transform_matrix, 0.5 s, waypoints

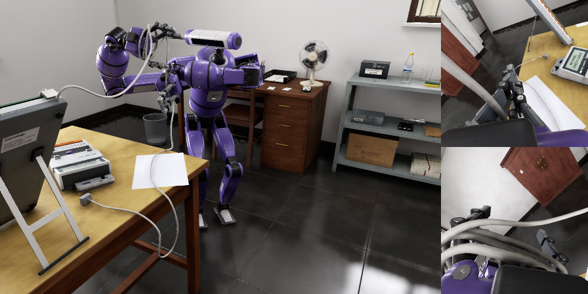R 662 -319 1242, 69 71 -9, 29 -39 -87, 107. L 585 -352 1021, 88 -33 -35, -40 -90 -17, 0. Camera 1815 -473 1376, -88 26 -40, 28 96 1
right matrix: 0.659 0.289 0.695 0.662 -0.581 -0.391 0.714 -0.319 0.478 -0.874 -0.090 1.242; gripper: 0.107
left matrix: 0.254 -0.404 0.879 0.585 -0.291 -0.898 -0.329 -0.352 0.922 -0.172 -0.346 1.021; gripper: 0.000

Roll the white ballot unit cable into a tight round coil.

right matrix: 0.770 0.338 0.541 0.652 -0.488 -0.233 0.841 -0.264 0.410 -0.912 -0.014 1.252; gripper: 0.108
left matrix: 0.199 -0.534 0.822 0.633 -0.249 -0.838 -0.485 -0.361 0.948 -0.108 -0.300 1.005
